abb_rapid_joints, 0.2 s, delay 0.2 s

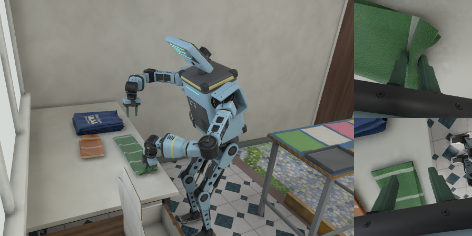R joints 100 58 -83 111 84 -90 -38, 455 -295 955, 0 0 -100, -100 1 0, 49. L joints 77 41 -73 91 75 -75 48, 506 197 816, 1 -23 -97, -5 97 -23, 19. Torso joints 459. Base. Camera 986 1505 1769, -40 -82 -40, -91 42 6
T_ROB_R: MoveAbsJ [99.7,58.5,-82.9,110.9,84.3,-90.0,-37.5], vmax, fine, tool0;
T_ROB_R: g_MoveTo 49.4;
T_ROB_L: MoveAbsJ [77.4,41.3,-73.3,90.9,74.9,-74.5,48.2], vmax, fine, tool0;
T_ROB_L: g_MoveTo 18.9;
Set_torso [458.6];
Set_base [0.0,0.0,0.0];

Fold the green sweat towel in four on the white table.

T_ROB_L: MoveAbsJ [76.3,41.7,-72.1,90.6,76.7,-72.5,46.6], vmax, fine, tool0;
T_ROB_L: g_MoveTo 8.4;
Set_base [0.0,-0.1,0.0];
